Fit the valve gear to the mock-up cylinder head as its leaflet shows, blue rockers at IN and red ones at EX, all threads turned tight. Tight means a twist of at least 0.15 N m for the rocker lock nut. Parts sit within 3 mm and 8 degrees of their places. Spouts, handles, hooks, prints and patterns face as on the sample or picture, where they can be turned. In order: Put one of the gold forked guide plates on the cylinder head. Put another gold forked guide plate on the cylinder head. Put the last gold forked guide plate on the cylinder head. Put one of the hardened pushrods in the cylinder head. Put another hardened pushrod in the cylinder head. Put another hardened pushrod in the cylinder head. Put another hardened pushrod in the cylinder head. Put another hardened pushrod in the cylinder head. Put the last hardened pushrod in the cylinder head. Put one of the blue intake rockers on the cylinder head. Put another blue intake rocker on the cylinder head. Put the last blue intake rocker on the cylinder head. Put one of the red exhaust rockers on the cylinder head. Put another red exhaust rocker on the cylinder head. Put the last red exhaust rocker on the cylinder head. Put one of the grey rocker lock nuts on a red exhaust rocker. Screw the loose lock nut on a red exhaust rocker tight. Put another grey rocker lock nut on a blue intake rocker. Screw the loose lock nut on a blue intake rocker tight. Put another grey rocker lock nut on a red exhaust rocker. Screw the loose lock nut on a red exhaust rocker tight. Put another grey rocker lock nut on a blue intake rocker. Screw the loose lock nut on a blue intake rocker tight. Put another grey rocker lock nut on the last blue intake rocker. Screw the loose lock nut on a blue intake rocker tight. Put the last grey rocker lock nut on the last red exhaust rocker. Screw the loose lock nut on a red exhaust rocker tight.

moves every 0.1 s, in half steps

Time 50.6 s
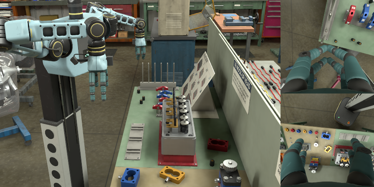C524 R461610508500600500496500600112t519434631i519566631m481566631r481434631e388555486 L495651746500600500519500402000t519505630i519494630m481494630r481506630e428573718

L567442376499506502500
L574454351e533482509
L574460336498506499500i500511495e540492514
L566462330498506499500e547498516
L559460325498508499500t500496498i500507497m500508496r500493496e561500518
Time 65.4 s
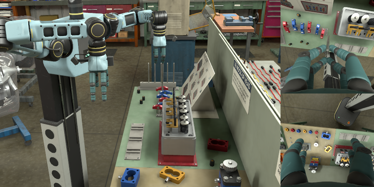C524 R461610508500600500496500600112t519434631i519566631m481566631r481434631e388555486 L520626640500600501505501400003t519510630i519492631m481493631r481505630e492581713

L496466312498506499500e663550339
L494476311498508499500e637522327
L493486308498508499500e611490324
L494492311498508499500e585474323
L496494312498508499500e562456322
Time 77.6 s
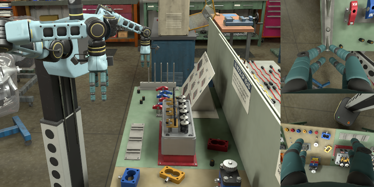C524 R461610508500600500496500600112t519434631i519566631m481566631r481434631e388555487 L503667751500600500494500400005t519511631i519489632m481489631r481512631e441578722

Lt500501500i500501499m500505500r500496500
Lm500505500r500496500
Lt500501499r500496500
Lr500496500
Lt500496499i500505499m500503499r500497499
Lt500493498i500509497m500508496r500493497
L499498498t500495499i500507498m500506497r500495498
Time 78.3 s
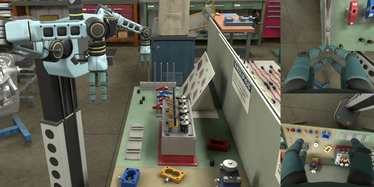C524 R461610508500600500496500600112t519434631i519566631m481566631r481434631e388555487 L503667751500600500494500400003t519510631i519491631m481495631r481507631e441578722

Li500507497m500506497r500495497
hold
Lt500496498i500508497m500506497
Lt500495498
Lm500507497r500494498
L498496499r500493497
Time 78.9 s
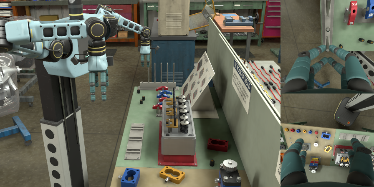C524 R461610508500600500496500600112t519434631i519566631m481566631r481434631e388555487 L503667751500600500494500400003t519510631i519491631m481495631r481508631e441578722

L498484499i500509496
L498466499
L498442499m500507497
L498424499t500494498r500492497
L499424498498500499500i500510496m500508496
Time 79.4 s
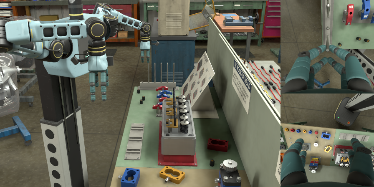C524 R461610508500600500496500600112t519434631i519566631m481566631r481434631e388555487 L503658751500600500494500400003t519510631i519491631m481495631r481507631e439575721

L499436498t500493497i500511495m500509495r500491496
L499458498i500512494m500511495r500490495e490496497
L500478500t500492497i500514494r500489495
L500492500500500500500m500512494r500488494
hold
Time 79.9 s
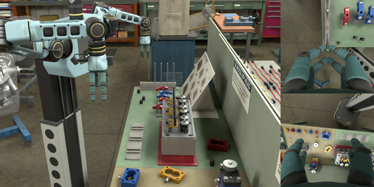C524 R461610508500600500496500600112t519434631i519566631m481566631r481434631e388555487 L503651751500600500494500400002t519510631i519491631m481495631r481507630e437573720

hold
hold
L502494480
L508486457
L518476416
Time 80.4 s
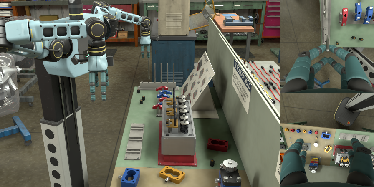C524 R461610508500600500496500600112t519434631i519566631m481566631r481434631e388555486 L504650748500600500494500400002t519510631i519491631m481495631r481507630e436573720

L527468377
L531464344e493480494
L534460326e505482497
L534458318e516490503
L533456316e533494508
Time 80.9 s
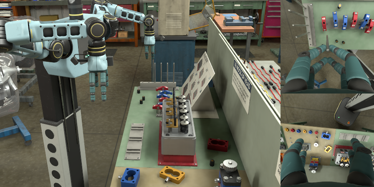C524 R461610508500600500496500600112t519434631i519566631m481566631r481434631e388555487 L510643717500600501493501400002t519510631i519491631m481496631r481507630e436569719

L531458315e552502513
L529458315e572508517
L527458314e593512518
L525458314e618524516
L523458313e643534508
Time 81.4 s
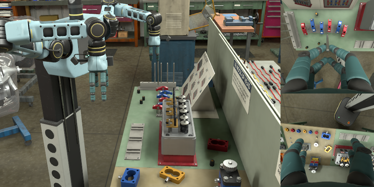C524 R461610508500600500496500600112t519434631i519566631m481566631r481434631e388555487 L516635680500600501493501400002t519510631i519491631m481496631r481507630e450570722

L523458313
L521458312
L519456312498500499500
L517456311
L513458312
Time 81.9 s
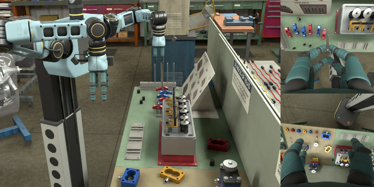C524 R461610508500600500496500600112t519434631i519566631m481566631r481434631e388555487 L520627644500600501493501400002t519510631i519491631m481495631r481507630e487580715

L511464312e677554349
L507470310e651536329
L505480310e624506324
L503488309e597480322
L503494309e572472323
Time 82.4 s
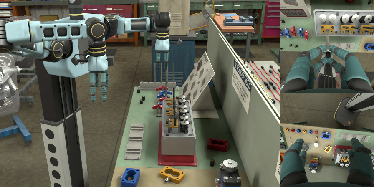C524 R461610508500600500496500600112t519434631i519566631m481566631r481434631e388555487 L522622606499600501494501400002t519510631i519491631m481496631r481507630e517587683

L503496311e550470321
L501498315
L500500321
L499500339
L497500366
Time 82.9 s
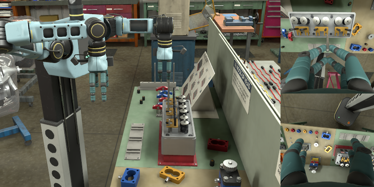C524 R461610508500600500496500600112t519434631i519566631m481566631r481434631e388556487 L523622570499600501494501400002t519510631i519491631m481496631r481507630e523582647

L498502406
L498500441
L500500471
hold
hold
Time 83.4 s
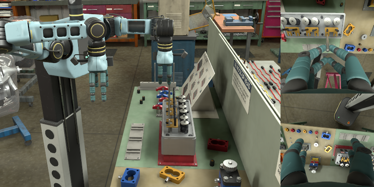C524 R461610508500600500496500600112t519434631i519566631m481566631r481434631e388556487 L522622559500600500494500400002t519510631i519491631m481495631r481507630e521581635

hold
hold
hold
hold
hold
